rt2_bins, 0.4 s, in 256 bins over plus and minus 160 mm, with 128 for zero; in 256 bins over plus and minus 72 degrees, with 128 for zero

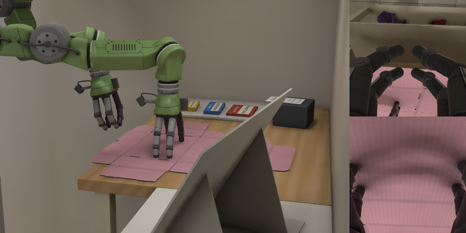R 585 -21 14, 1 0 -100, -4 100 0, 126, tips 18 -75 146, 18 75 146, -18 75 146, -18 -75 146. L 375 83 33, 23 -2 -97, 0 100 -2, 10, tips 18 13 146, 18 -13 147, -18 -13 147, -18 13 146. Base. Camera 965 -1376 464, -25 93 -25, 97 26 0

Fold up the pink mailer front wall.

0 128 128 126 128 128 128 13 128 129 128 128 127 129 128 127 129 128 129 128 124 126 127 130 126 128 233 128 128 128 128 128 128 128 128 128 128 128 128 128 128 128
